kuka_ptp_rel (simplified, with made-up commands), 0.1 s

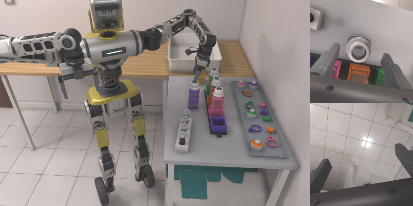R joints 133 52 -103 115 -58 98 -118, 348 -204 365, 0 0 -100, 0 100 0, 110. L joints 72 117 -74 130 -70 89 -105, 199 401 204, -12 -23 -97, -88 47 0, 72. Torso joints 476. Base. Camera 1232 -284 903, -75 32 -58, 41 91 -2

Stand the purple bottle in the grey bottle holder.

L: PTP_REL {A1 -0.50, A2 -0.59, A3 -0.95, A4 -0.08, A5 -0.98, A6 -0.85, A7 -1.29}
